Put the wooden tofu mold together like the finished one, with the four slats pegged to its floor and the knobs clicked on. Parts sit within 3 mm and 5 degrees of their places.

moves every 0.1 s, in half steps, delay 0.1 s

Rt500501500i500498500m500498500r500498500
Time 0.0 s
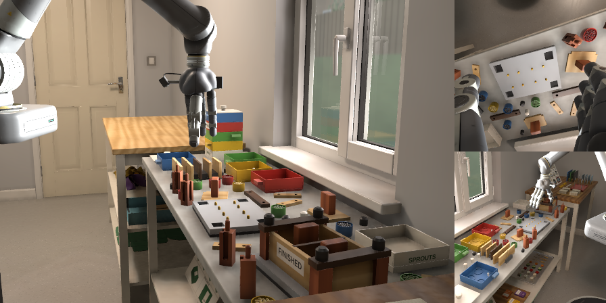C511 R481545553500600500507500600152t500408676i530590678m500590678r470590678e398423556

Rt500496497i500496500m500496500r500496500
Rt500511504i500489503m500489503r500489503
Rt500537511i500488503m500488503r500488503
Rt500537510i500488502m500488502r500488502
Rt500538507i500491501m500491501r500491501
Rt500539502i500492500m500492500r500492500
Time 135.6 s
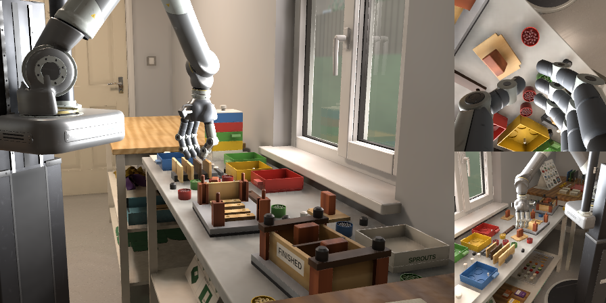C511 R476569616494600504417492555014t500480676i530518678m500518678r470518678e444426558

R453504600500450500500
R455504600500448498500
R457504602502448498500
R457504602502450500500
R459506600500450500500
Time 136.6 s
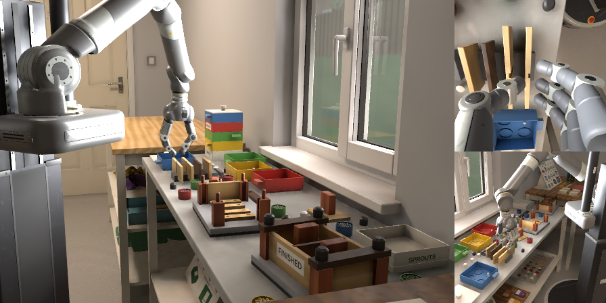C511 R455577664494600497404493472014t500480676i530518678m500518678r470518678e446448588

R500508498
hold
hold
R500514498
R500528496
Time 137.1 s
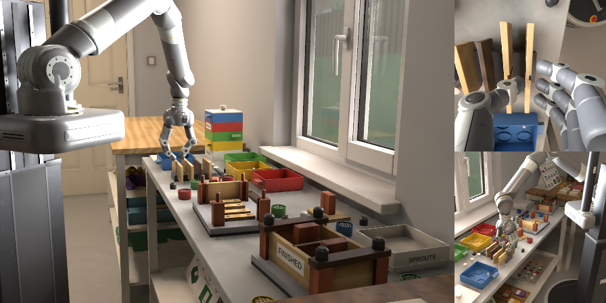C511 R455580665494600498404493472014t500480676i530518678m500518678r470518678e447450590

R500530498
R500524500
R500512500
R500504498
hold
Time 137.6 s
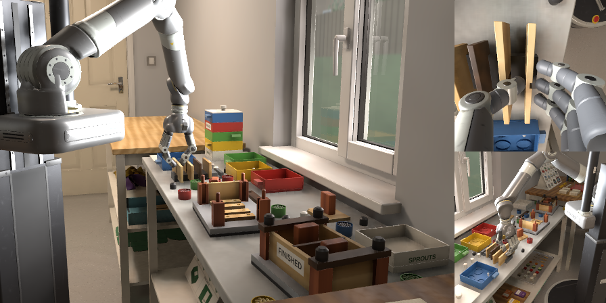C511 R455587664494600498404493472014t500480676i530518678m500518678r470518678e448453592

hold
Rt500504500i500496500m500495500r500496500
Ri500495500r500495500
Rt500504500i500495500m500495500r500495500
Rt500504500i500495500m500494500r500495500
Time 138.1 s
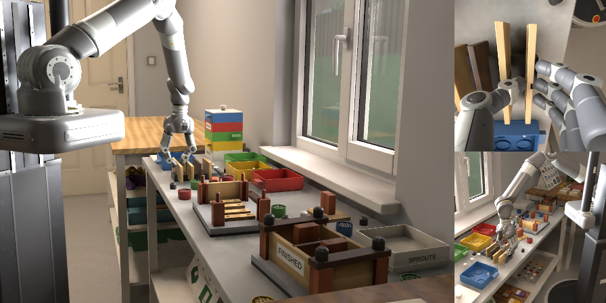C511 R455587664494600498404493472009t500483676i530515678m500515678r470515678e448453591

Rt500499500i500499500m500494500r500499500
Rt500503499i500498499m500498499r500498499
Rt500509496i500496498m500497498r500496498
Rt500514494i500494497m500495497r500494497
Rt500511496i500496498m500496498r500495498
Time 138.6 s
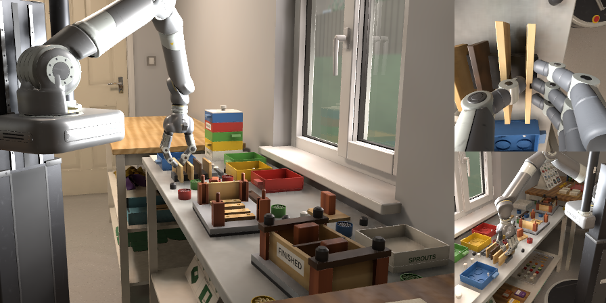C511 R455587664494600498404493472006t500483676i530512678m500512678r470513678e448453591

Ri500495498m500495498
hold
Rt500511496r500494498
hold
R500496500i500494498m500494497
R500480500t500511495
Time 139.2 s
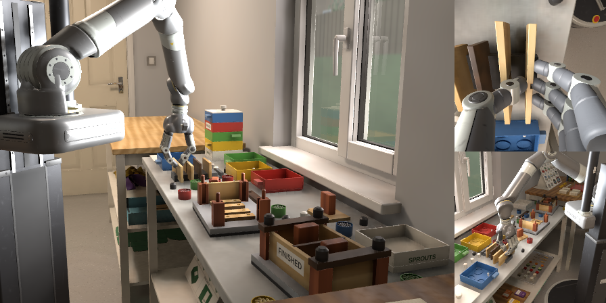C511 R455587664494600498404493472004t500484676i530513678m500512678r470513678e448453591

R500458496t500512495
R502432482r500493498
R506420468500504498500
R510438454500534500500t500513494m500493497r500492497
R510466442500566502500t500514494i500493497
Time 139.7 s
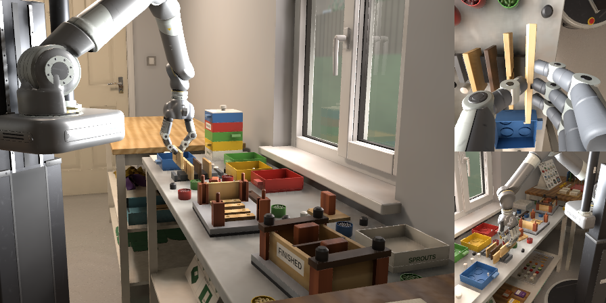C511 R456572659495600499403495477004t500484676i530512678m500512678r470513678e446444585

R518480422500582502500
R522480408500586500500
R525478400500586500500e466444444
R527480398500586502500e464450446
R531480398500586502500e464456448
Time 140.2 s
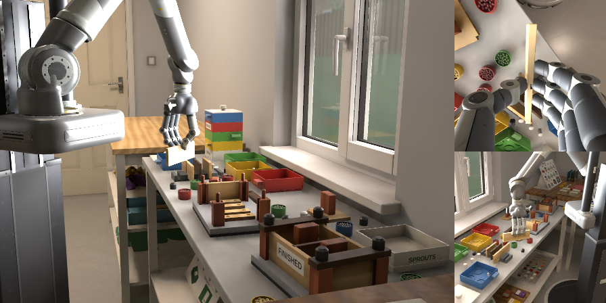C511 R461566636495600504415494552004t500485675i530512678m500512678r470513678e439428570

R533480396500586502500
R533480396498586502500
R535482394498586502500
R537482392500586500500
R537480390500586500500
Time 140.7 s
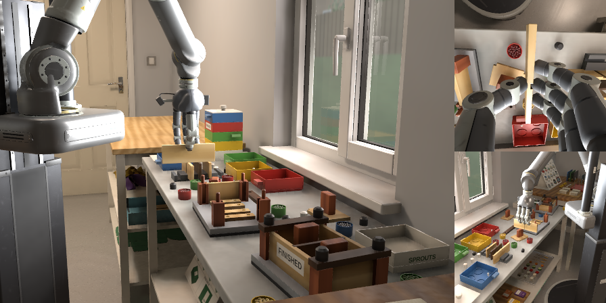C511 R471561607499600508482492598004t500485675i530512678m500512678r470513678e429418555

R537480388498586500500
R539480386498584500500
R537480382500584500500
R535480380500584500500
R533482378498586500500
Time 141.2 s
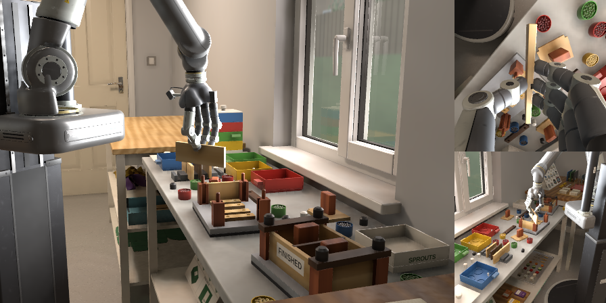C511 R481555576505600507560491580004t500485675i530512678m500512678r470513678e420412544

R533484382498584500500
R527498396498574500500
R520518418498558500500
R512544452498532500500
R506562478498510500500e554520520
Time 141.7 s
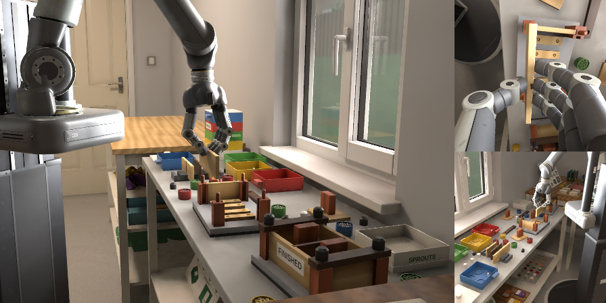C511 R488555548508600503597492525004t500485675i530512678m500512678r470513678e418411538

R502558494
R500540500
R500520500
hold
hold
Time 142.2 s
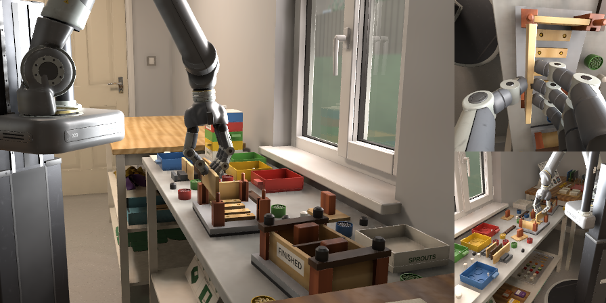C511 R489567547508600502597492523004t500485675i530512678m500512678r470513678e429415541

hold
R498502498500500498500
R498504498500500496500
R498504500
R500506500
R502508500
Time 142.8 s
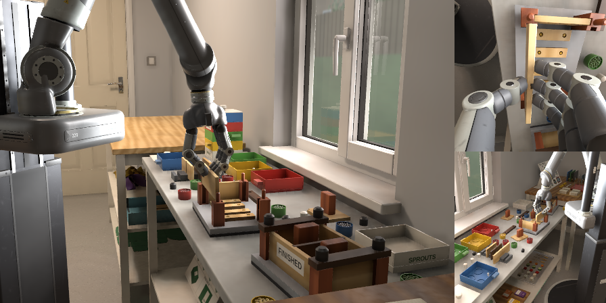C511 R488567547510600502597490523004t500485675i530512678m500512678r470513678e429415541

R502508500
hold
hold
Ri500494498r500491496
hold
R498502500
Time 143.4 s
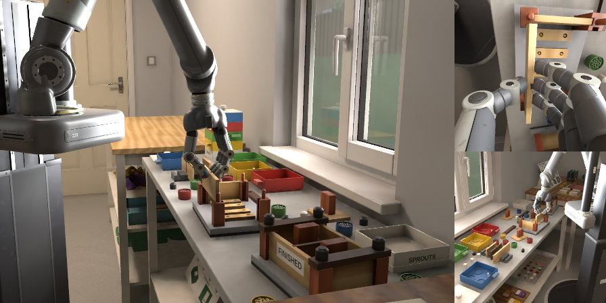C511 R489569547510600502597490523004t500485675i530512678m500512678r470513678e431415542

R498514500
R500528500
R500534498
R500536498
R498536500
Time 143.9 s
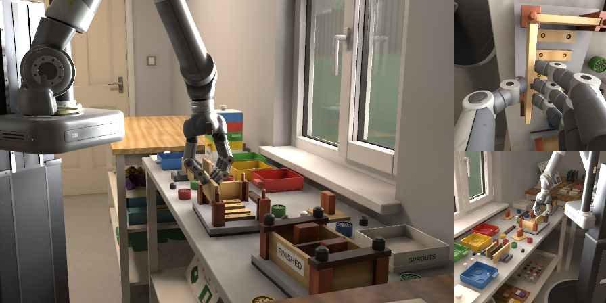C511 R489574547510600502597490523004t500485675i530513678m500512678r470512678e436418542

R500534500
R500528500
R500522500
hold
R500502500
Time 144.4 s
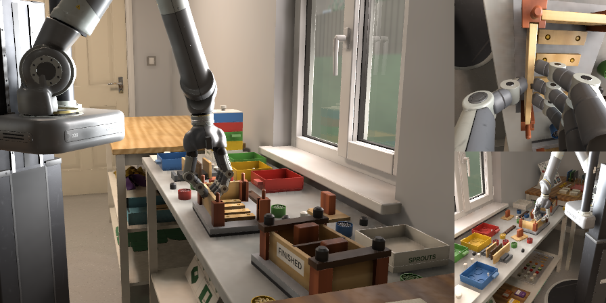C511 R488582547510600502597490523004t500485675i530513678m500512678r470512678e444423543

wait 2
Rt500507498i500496499m500496499r500496499
Rt500501500i500499500m500499500r500499500
R500500500t500498500i500501500m500501500r500501500
Rt500497500i500503500m500503500r500503500
Rt500497500i500503500m500503500r500503500
hold
R500496500t500499500i500502500m500503500r500502500
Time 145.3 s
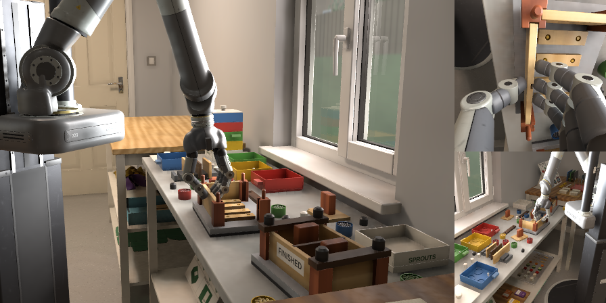C511 R488583547510600502597490523010t500481676i530515678m500515678r470515678e444423543

R500478498r500502500
R498458502
R496438522500498500500t500499500i500501500m500501500
R494430546500488500500
R490454570500458502500
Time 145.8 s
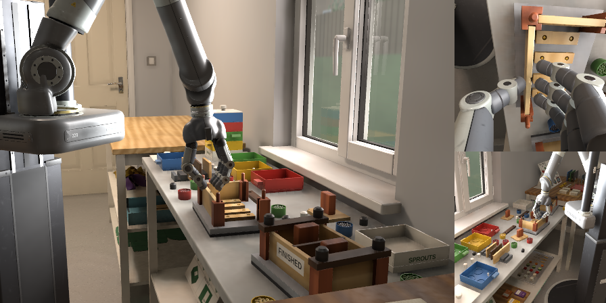C511 R488574548510599502597490524014t500480676i530517678m500517678r470518678e436418543

R484484590500428502500
R479500608498414502500
R473504624498412502500
R469504628500412502500
R471502626502412500500
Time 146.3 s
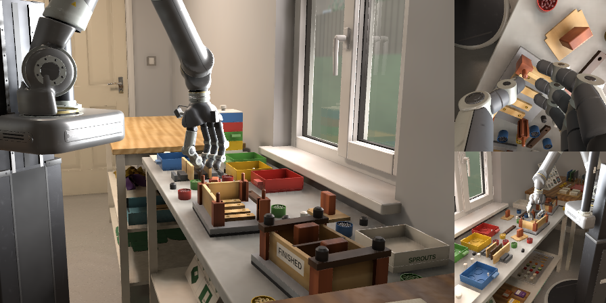C511 R483569575506600506564492577015t500480676i530518678m500518678r470518678e431416547

R471502622502412500500e518518536
R469502620500414500500
R469504616500414502500
R471504612500414502500
R473504608500412500500
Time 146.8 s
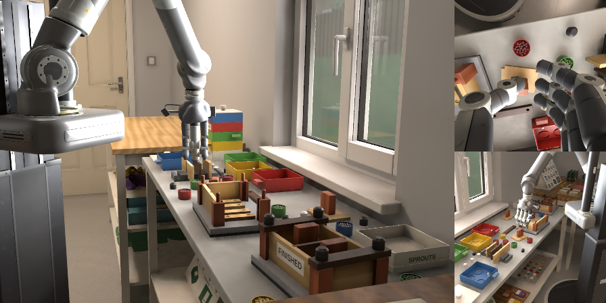C511 R475569608499600507485493599015t500480676i530518678m500518678r470518678e437422557

R473504608500412500500
R475502606502414500500
R479502604502414500500
R481502604500414498500
R483504602500412498500e520552556
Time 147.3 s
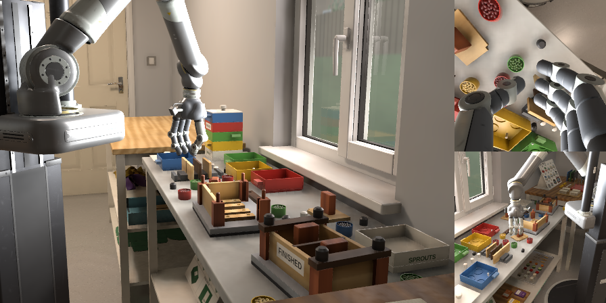C511 R468570638494600504417493555015t500480676i530518678m500518678r470518678e446433569

R485504598502412498500e518554556
R490506588502416500500e516554552
R494518572502436500500e514554548
R496532554502458498500
R496540532502478498500
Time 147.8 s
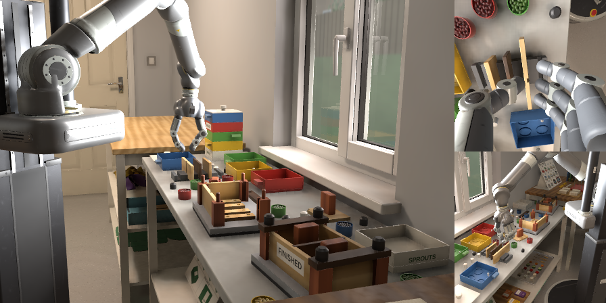C511 R465573663493600498402493482015t500480676i530518678m500518678r470518678e451448584

R498538514
R498524504
R500506500
hold
R500498498500500500500
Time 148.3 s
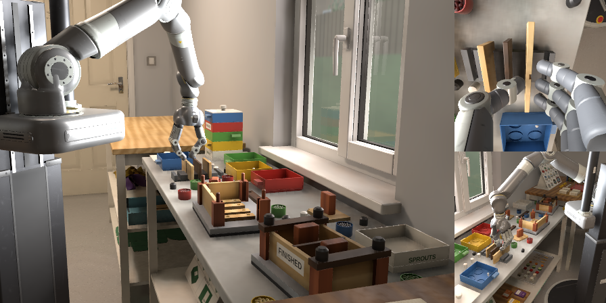C511 R464580667494600498404494472015t500480676i530518678m500518678r470518678e452455589

hold
hold
R500516498
R502530496
R502532496
R500524498
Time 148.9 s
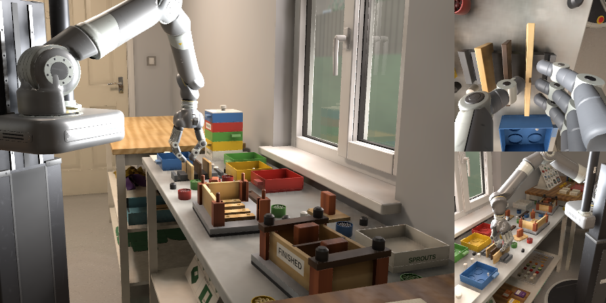C511 R464583667494600498404494472015t500480676i530518678m500518678r470518678e453456590

hold
R500504500
hold
hold
Rt500504500i500495500m500495500r500495500
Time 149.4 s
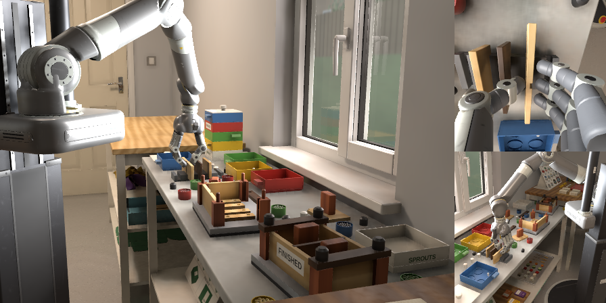C511 R464587667494600498404494472015t500480676i530518678m500518678r470518678e453458590

Rt500505500i500494500r500494500
Rt500505500i500494500m500495500r500494500
Rt500505500i500494500m500494500r500494500
Rt500500499i500499500m500494500r500499500
Rt500502499i500498499m500499499r500498499
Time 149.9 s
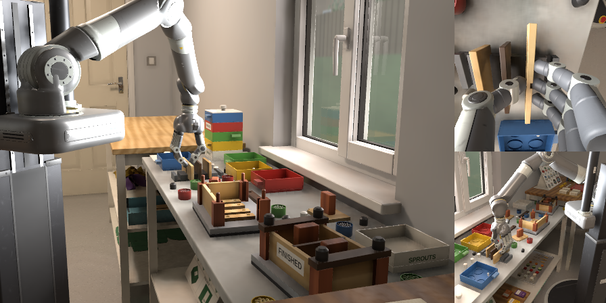C511 R464587667494600498404494472006t500483677i530513679m500513679r470513679e453458590

Rt500508497i500496498m500498498r500495498
Rt500514494i500493497m500496497r500493497
Rt500517493i500492497m500493497r500492497
Rr500491496
Ri500491497
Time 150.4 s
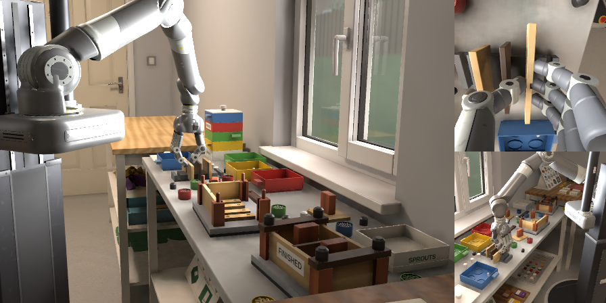C511 R464587667494600498404494472004t500484676i530512679m500511678r470512679e453458590

hold
Rt500515494
R500494500
R500478500
R502456496
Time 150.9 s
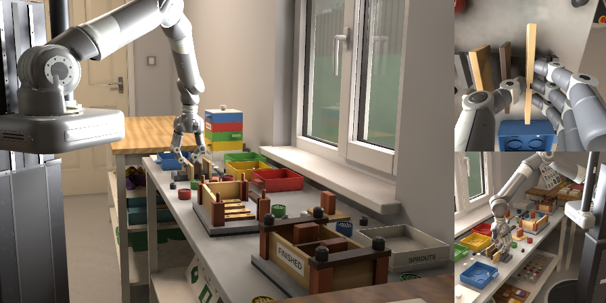C511 R464586667494600498404494472004t500484676i530512679m500511678r470512678e453458590

R508430480
R518418460
R532436432
R544462404
R551476392498502502500
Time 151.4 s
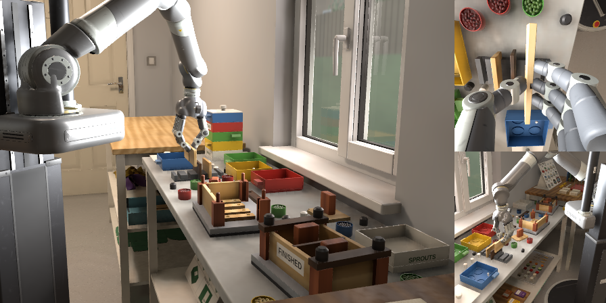C511 R468570658495600499404495472004t500484676i530512679m500511678r470512678e452446580

R551478392
R551480392
R551482392500502500500
R551480392
R551480390498502502500
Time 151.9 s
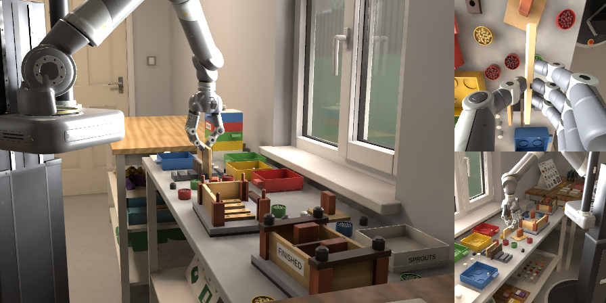C511 R482564629494600499404494473004t500484676i530512679m500511678r470512678e454434558

R553480390
R553480392
R551480392e486480446
R551480392498502500500e486484450
R553480392e488488450
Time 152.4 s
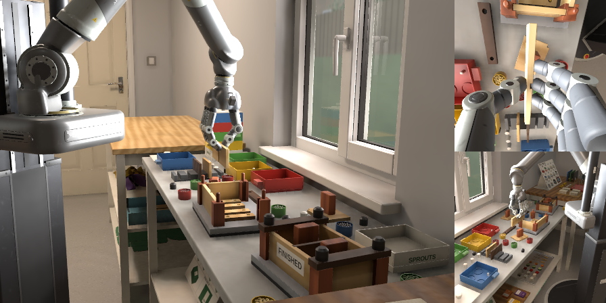C511 R496559599494600499404493474004t500484676i530512679m500511678r470512678e452428540

R551482394500502502500e490490452
R544482406e494494456
R538484418498502500500e504504444
R536490420e514516422
R540498414e522530404
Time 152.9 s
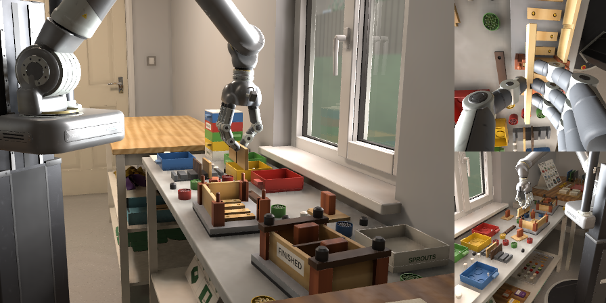C511 R509554572493600499403493476004t500484676i530512679m500511678r470512678e450426526

R542506414e525542398
R530534438500502500500e530546428
R514562470e534542468
R504562492
R502544500
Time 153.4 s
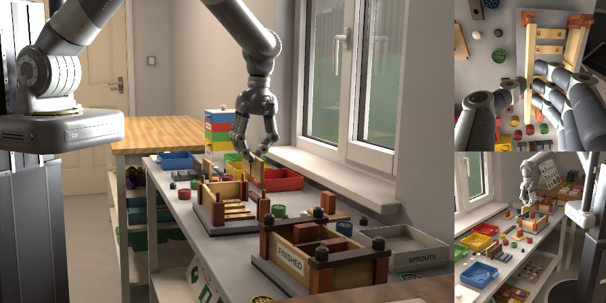C511 R518561554492600499403492477004t500484676i530512679m500511678r470512678e458436505

R500520500
R498506500
hold
hold
R500502500500498500500
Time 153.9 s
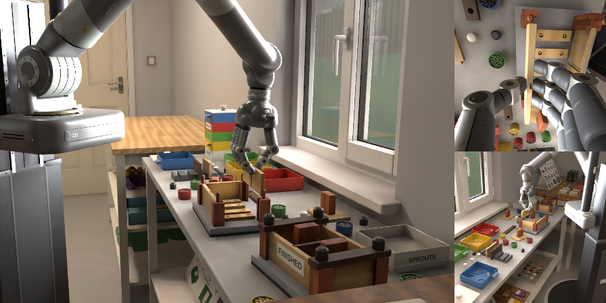C511 R518567554493600498403493477004t500484676i530512679m500511678r470512678e460439505

Ri500490496r500492497
R498504500500498500500
R498506500
R500508500
R500508500
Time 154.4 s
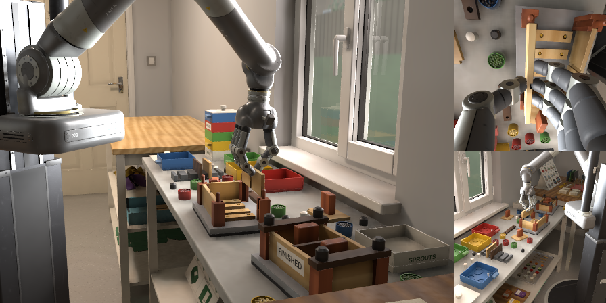C511 R518568554493600498403493476004t500484676i530512679m500511678r470512678e461440505

R500504500
hold
hold
R500514500
R500528500
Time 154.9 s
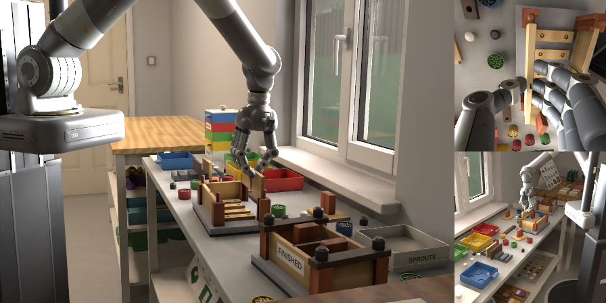C511 R518569554493600498403493476004t500484676i530512679m500511678r470512678e461440505

R500536500
R500536500
R500536500
R500534500
R500528500
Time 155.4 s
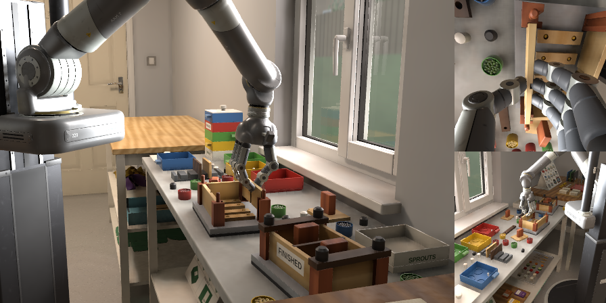C511 R518579554493600498403492476004t500484676i530512679m500511678r470512678e466445506

R500520500
R500512500
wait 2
R500500500t500511496i500493497m500495498r500494498
Rt500504498i500497499m500498499r500498499
Rt500499500i500501500m500501500r500501500
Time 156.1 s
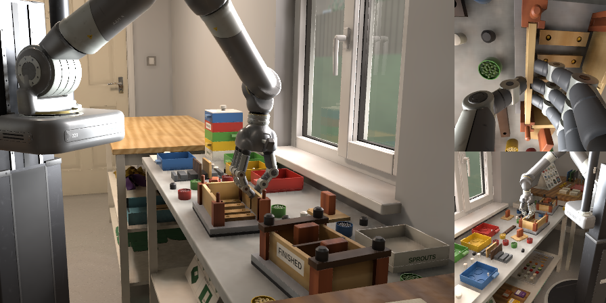C511 R518583554493600498403493476005t500483676i530512679m500512678r470513679e468448506

Rt500498500i500502500m500502500r500502500
Rt500497500i500503500m500503500r500503500
Rt500496500i500504500m500504500r500504500
hold
Rt500499500i500504500m500503500r500503500
R500492500
R500482500i500501499
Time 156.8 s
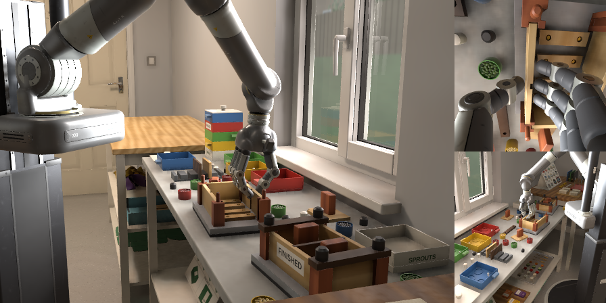C511 R518583554493600498403493476014t500479676i530517679m500517678r470517679e468448506

R500476500m500501500
R498478500
R498486500
R500494498
Rr500500499
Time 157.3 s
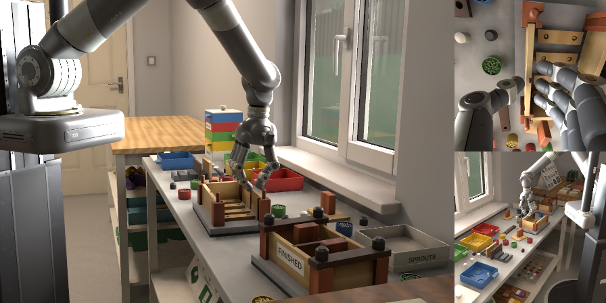C511 R518578554493600498403493476015t500479676i530518678m500518678r470518679e465445506

R500500500
hold
hold
R500480502t500502499
R496460510t500505499i500498500m500498500r500499500
R484454538t500501500i500499500m500499500
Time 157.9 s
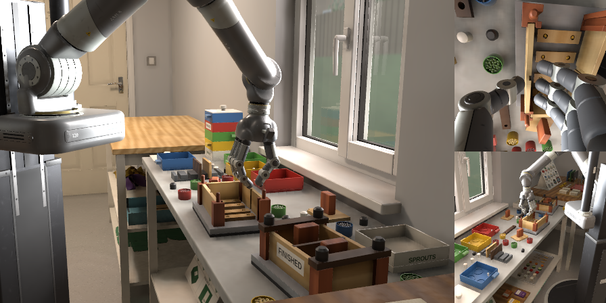C511 R518575554493600498403493476015t500480676i530518678m500518678r470518678e465444506

R472460570t500503499i500499500m500498500
R466478594t500499500m500500501
R461496606500498500500m500501500
R457504610m500500499
R457504610m500500499
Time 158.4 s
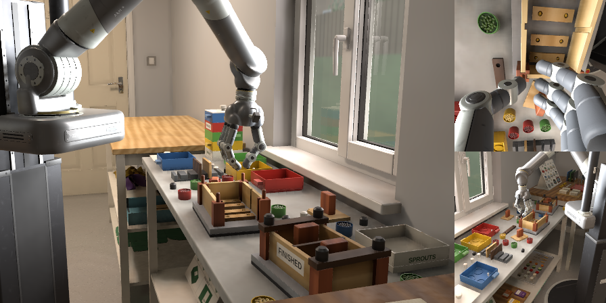C511 R509569576493600498403493475012t500481675i530517678m500517678r470517678e463439516

R457502610
R457502610
R457502610500498500500
R457504610
R457504610
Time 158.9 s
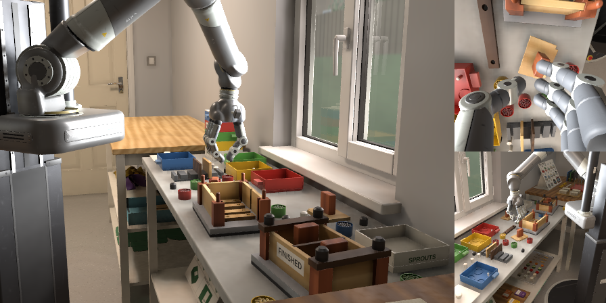C511 R497569607493600497404492474012t500481675i530517678m500517678r470517678e467442534

R457502608502498498500
R457502608
R457502610
R457504610
R457504610
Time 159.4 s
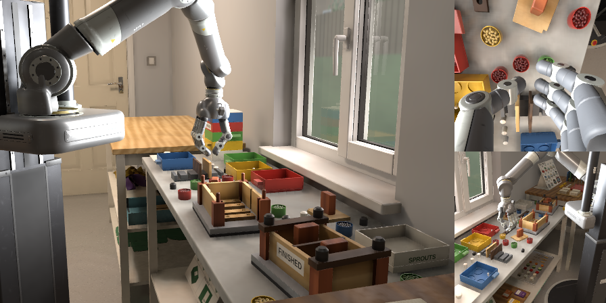C511 R486570637494600497404493473012t500481675i530517678m500517678r470517678e468448556

R457502608502498500500
R457504608
R464518596
R470534580
R482542548
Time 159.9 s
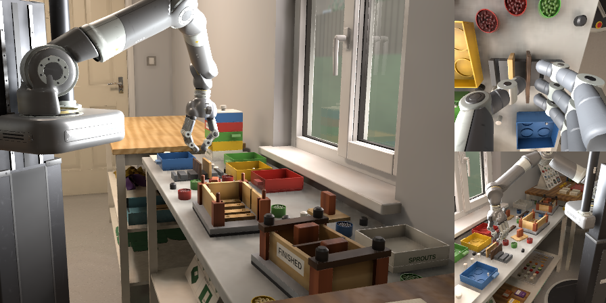C511 R476572663493600497404493472012t500481675i530517678m500517678r470517678e464459578

R494540518
R500522502
R500506498
Re506502494
hold
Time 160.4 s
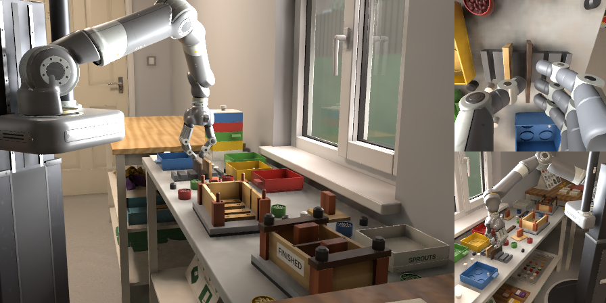C511 R473580670494600498404493472012t500481675i530517678m500517678r470517678e463466585

hold
R500514498500498500500
R500528496
R500532498
R500524498
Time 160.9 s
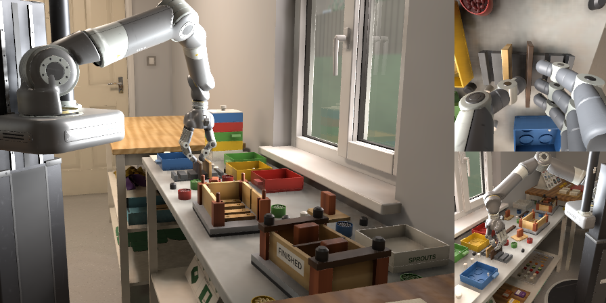C511 R473584670494600498404493471012t500481675i530517678m500517678r470517678e464468585

R498512500
hold
R500500500
hold
Rt500503500i500496500m500497500r500497500
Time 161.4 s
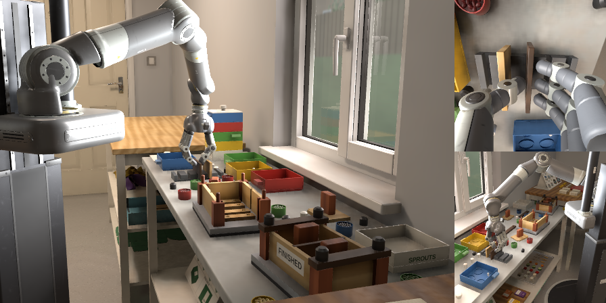C511 R473587670494600498404493472012t500481675i530517678m500517678r470517678e465470585

Rt500504500m500496500r500496500
Ri500495500r500496500
Rt500504500i500495500m500496500r500496500
Rt500499500i500495500m500496500r500496500
Ri500501500m500499500r500496500
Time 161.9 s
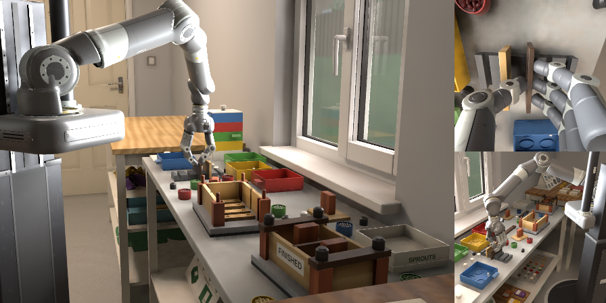C511 R473587670494600498404493472005t500484676i530512678m500513678r470513678e465470585

Rt500504499i500499499r500499500
Rt500511496i500497498m500498499r500498499
Rt500515494i500493498m500494498r500496498
Rt500514494i500492497m500493497r500494497
Rm500492497r500493497
